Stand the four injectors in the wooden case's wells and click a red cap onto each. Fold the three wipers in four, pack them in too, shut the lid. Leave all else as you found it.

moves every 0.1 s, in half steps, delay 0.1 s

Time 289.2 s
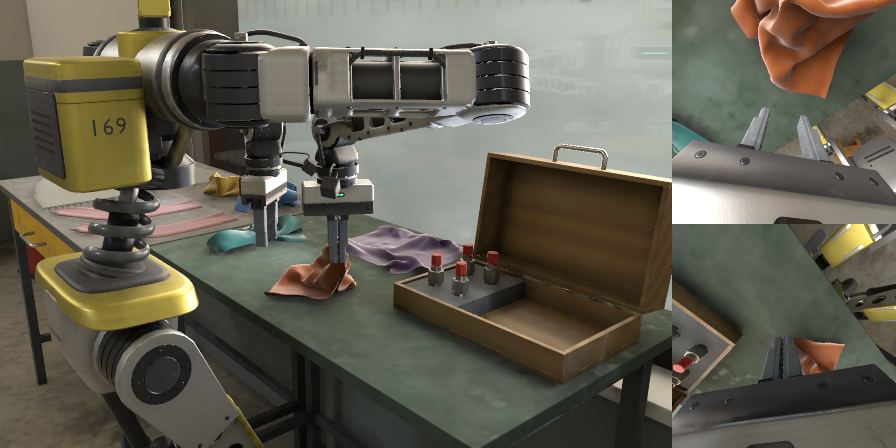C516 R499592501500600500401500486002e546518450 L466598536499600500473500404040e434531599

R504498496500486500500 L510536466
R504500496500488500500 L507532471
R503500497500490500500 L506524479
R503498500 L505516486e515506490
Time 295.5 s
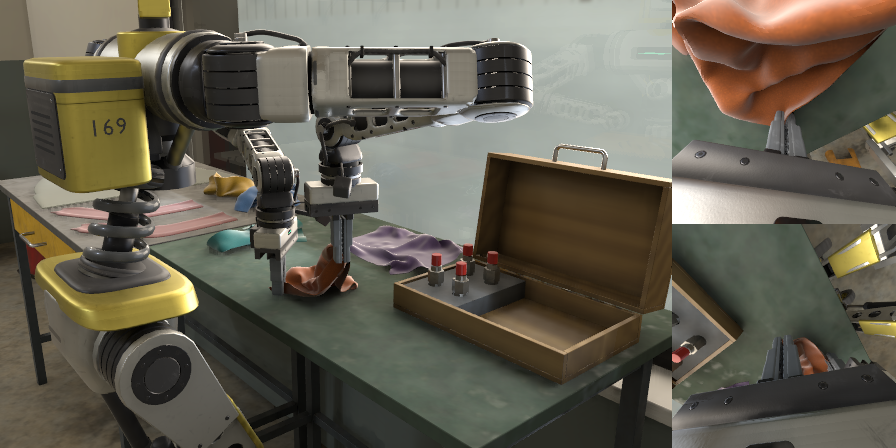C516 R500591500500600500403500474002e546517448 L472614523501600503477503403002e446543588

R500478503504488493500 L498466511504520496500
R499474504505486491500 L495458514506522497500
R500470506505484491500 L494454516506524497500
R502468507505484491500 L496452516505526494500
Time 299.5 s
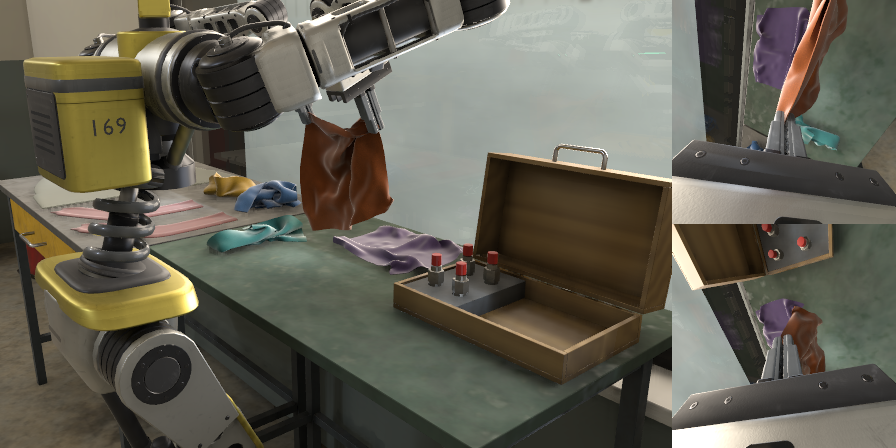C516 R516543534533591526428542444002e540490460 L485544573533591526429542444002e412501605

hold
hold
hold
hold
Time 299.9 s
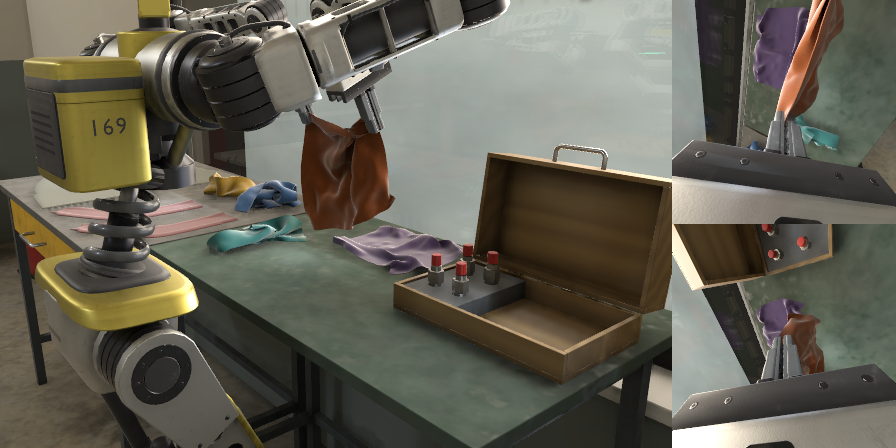C516 R516543534533591526428542444002e540490460 L485544573533591526429542444002e412501605

L496500504
L493500507
R501500499 L492500509
L493500510
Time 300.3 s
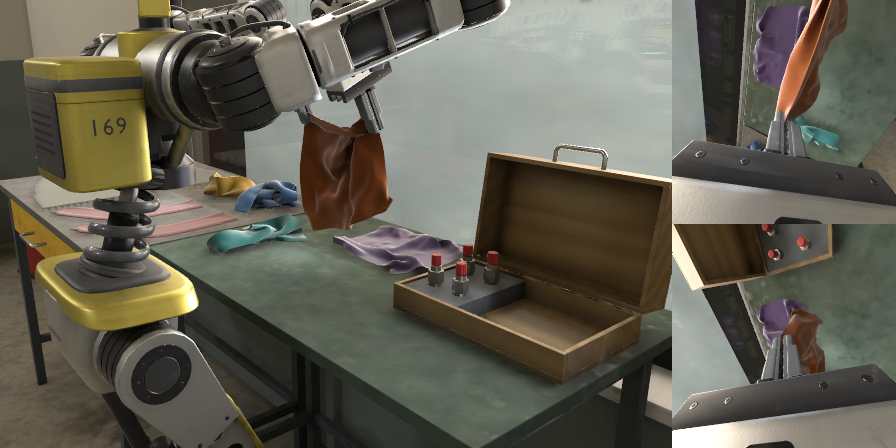C516 R516543534533591526428542444002e540490460 L484544574533591526429542444002e410501605

L495500509e486496501
L495500509
R501500499 L492500509
L492500509
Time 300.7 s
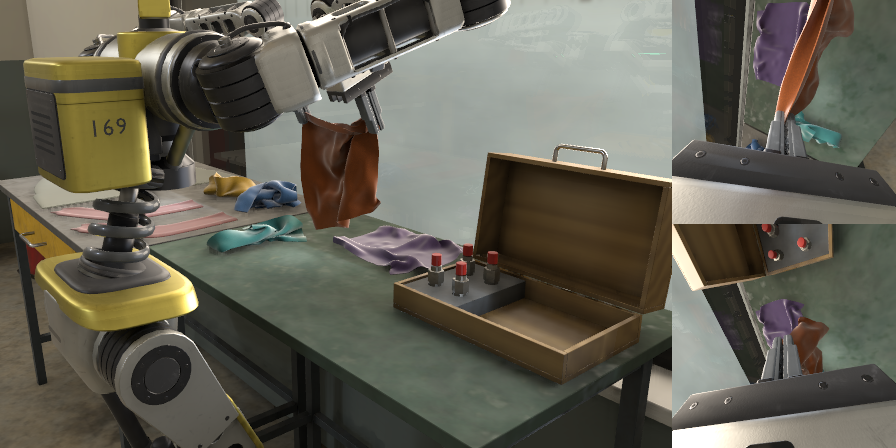C516 R517543533533591526428542444002e540490460 L483544576533591526429542444002e407501605

L492500509
L493498510
R501500499 L493498510
L493500510
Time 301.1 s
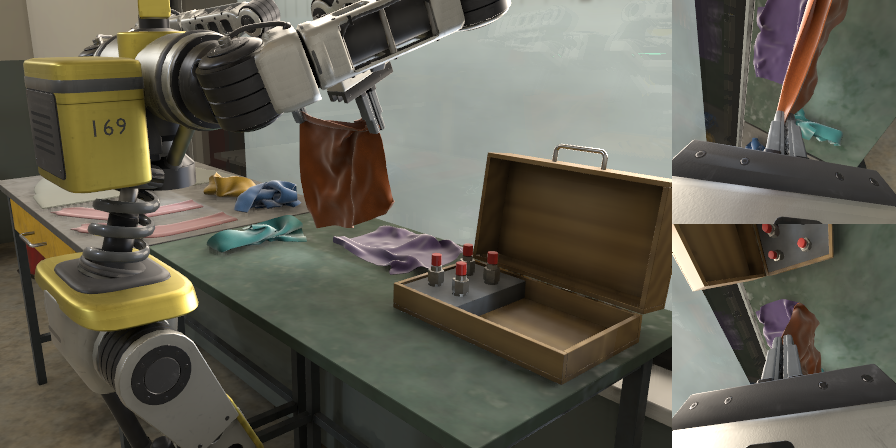C516 R517543533533591526428542444002e540490459 L481544578533591526429542444002e404502606

L493500507
R500500497 L492500509
L495500509
hold
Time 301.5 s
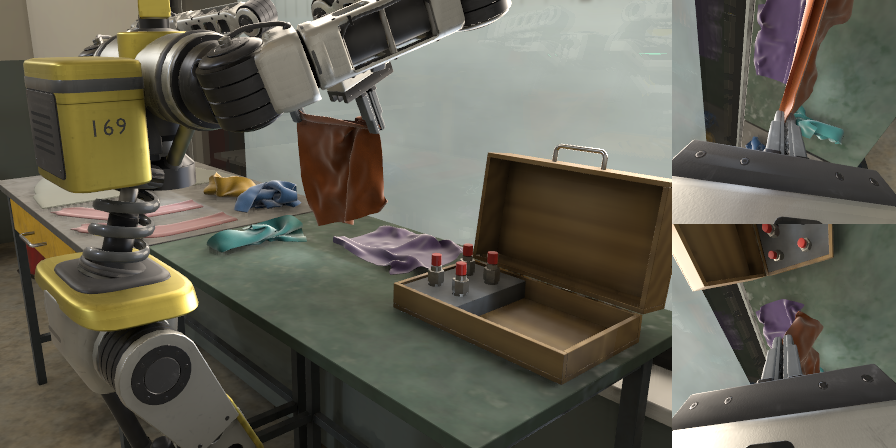C516 R517543533532591526428542444002e540490459 L480544580533591526429542444002e402502606

R500500500 L501500499
hold
R501500499
hold
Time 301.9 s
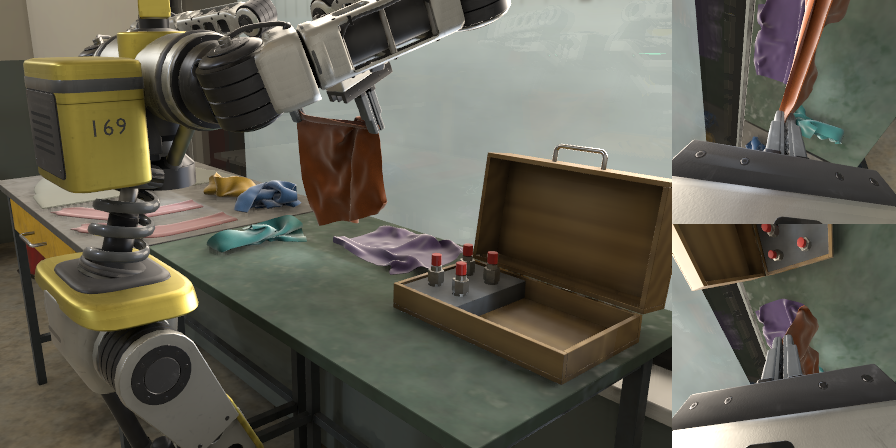C516 R516543533532591526428542444002e540490459 L480544580533591526429542444002e403502606

hold
hold
hold
hold
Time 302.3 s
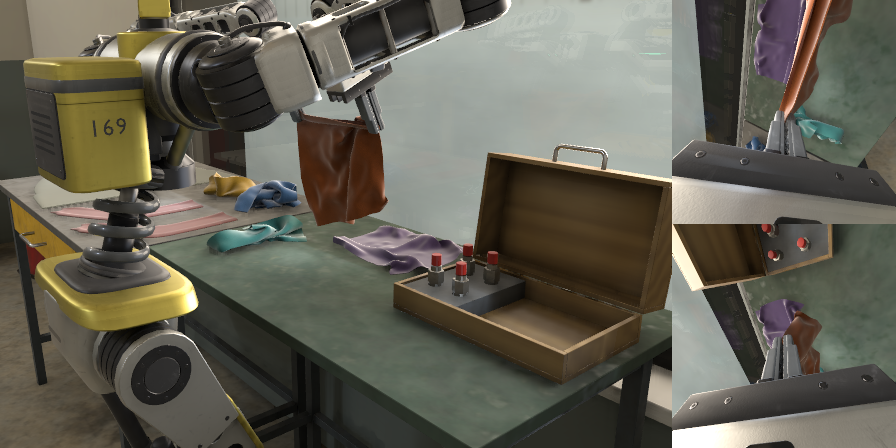C516 R516543533532591526428542444002e540490459 L480544580533591526429542444002e403502606

hold
hold
hold
hold
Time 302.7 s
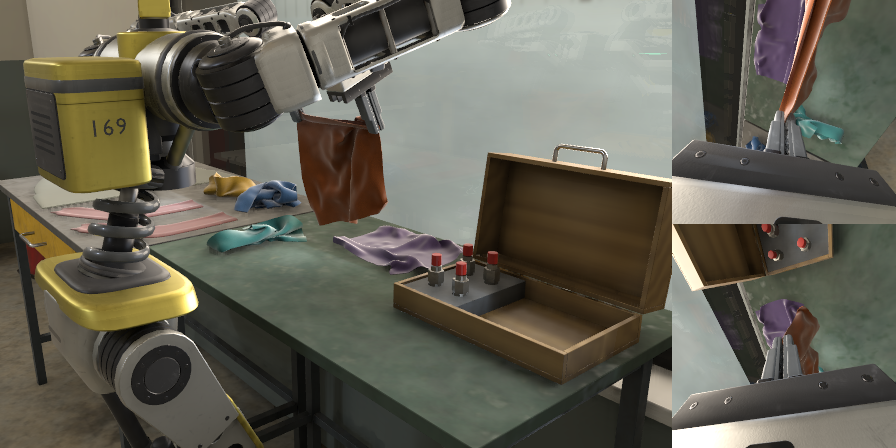C516 R516543533532591526428542444002e540490459 L480544580533591526429542444002e403502606

hold
hold
hold
hold
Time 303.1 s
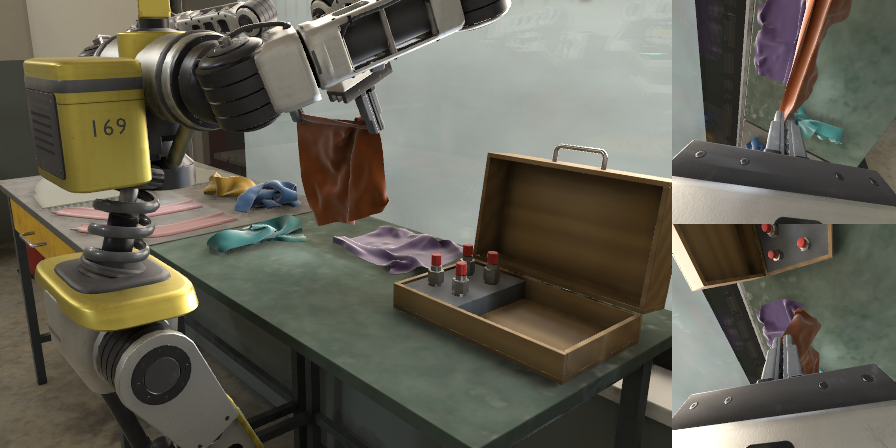C516 R516543533532591526428542444002e540490459 L480544580533591526429542444002e403502606

hold
R507500507 L506502508
R515502514499500499500 L513502515
R522504523 L522502523
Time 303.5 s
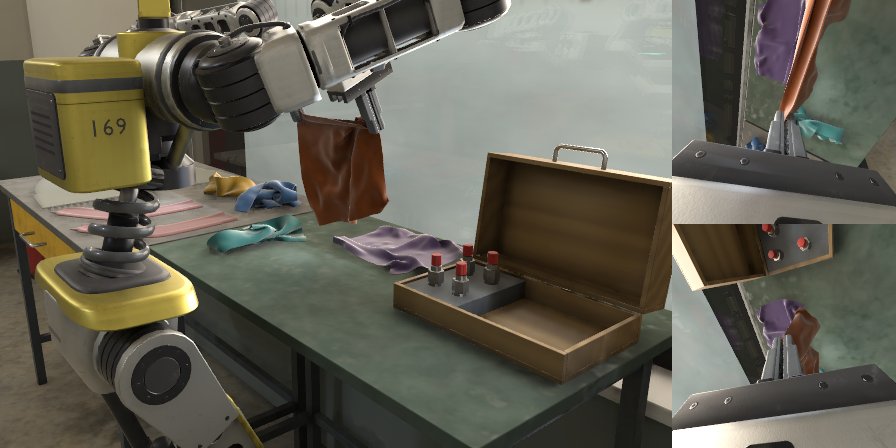C516 R517543534533591526429542444002e540490460 L481544581533591526429542444002e403502606

R525506529 L527504527
R524512527 L525514526
R521522522500500497500 L519524521503500500500
R507534510 L506534508
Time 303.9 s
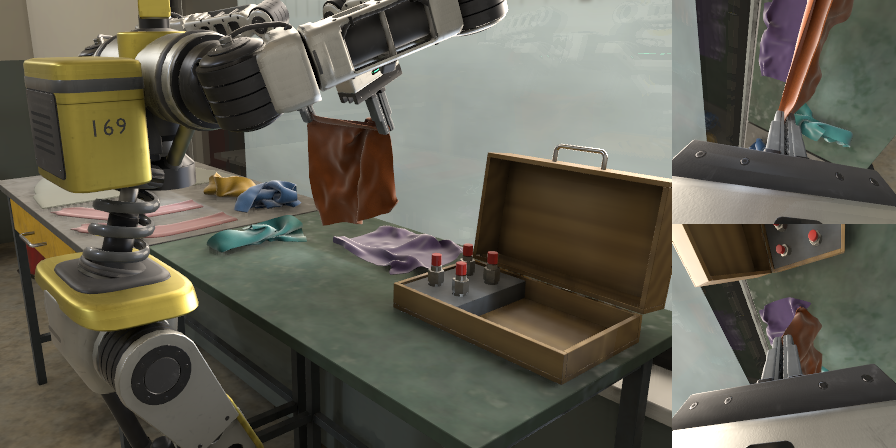C516 R522545540533591525429542444002e540493463 L486546586533591526429542444002e406504606

R494544497 L493544496
R484546488500500503500 L484546488499500501500
R478544482499500504500 L478544482496500504500
R477544478496500504500 L472544480495500506500
